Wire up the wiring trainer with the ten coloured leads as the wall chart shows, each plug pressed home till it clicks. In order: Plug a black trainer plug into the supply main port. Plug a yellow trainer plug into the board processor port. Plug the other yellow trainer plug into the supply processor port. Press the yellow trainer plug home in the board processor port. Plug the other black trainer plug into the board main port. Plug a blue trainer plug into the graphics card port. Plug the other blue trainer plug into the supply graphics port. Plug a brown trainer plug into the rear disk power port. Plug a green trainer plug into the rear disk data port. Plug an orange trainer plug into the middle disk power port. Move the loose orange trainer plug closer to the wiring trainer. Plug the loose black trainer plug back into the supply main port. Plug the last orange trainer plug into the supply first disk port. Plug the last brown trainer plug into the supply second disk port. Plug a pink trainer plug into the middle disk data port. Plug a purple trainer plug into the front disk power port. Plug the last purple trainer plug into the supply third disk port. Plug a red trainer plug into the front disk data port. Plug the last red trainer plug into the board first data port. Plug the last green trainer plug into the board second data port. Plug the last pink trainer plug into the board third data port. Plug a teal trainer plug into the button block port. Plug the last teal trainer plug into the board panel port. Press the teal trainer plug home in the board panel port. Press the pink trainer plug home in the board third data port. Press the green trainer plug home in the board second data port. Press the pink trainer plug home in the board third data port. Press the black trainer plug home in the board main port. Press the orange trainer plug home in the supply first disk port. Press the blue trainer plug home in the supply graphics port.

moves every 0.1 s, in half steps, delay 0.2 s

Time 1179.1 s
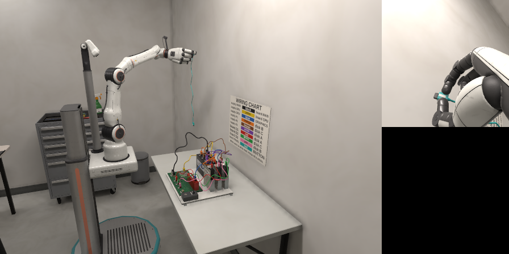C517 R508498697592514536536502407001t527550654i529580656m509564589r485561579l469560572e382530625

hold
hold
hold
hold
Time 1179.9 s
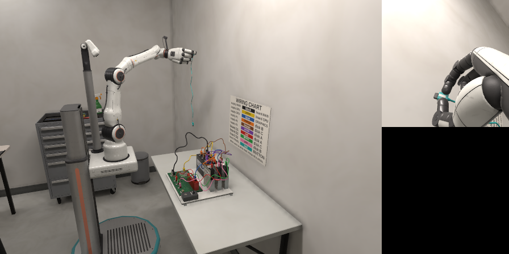C517 R508498697592514536536502407001t527550654i529580656m509564589r485561579l469560572e382530625

hold
hold
B500497500
B500492500
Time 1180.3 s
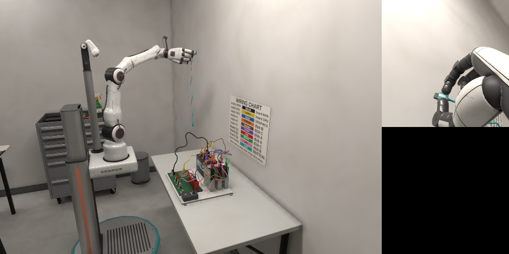C517 R508498697592514536536502407001t527550654i529580656m509564589r485561579l469560572e382530625

B500485500
B500479500
B500474501
B500469501
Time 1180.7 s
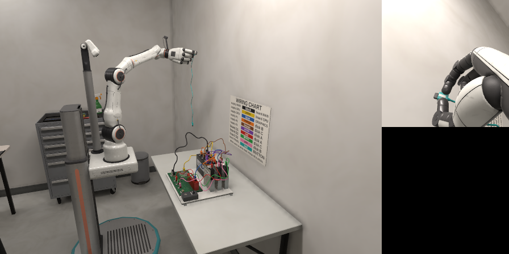C517 R509498694592514536536502407001t528550654i529580656m509564589r485561579l469560572e383530622

B500464501
B500460500
B500454501
B500450501
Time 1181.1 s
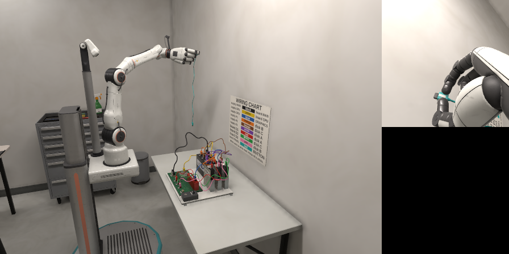C517 R514498680592514536536502407001t528550654i529580656m509564589r485561579l469560572e388530609

B501445501
B501442501
B500438501
B500435501
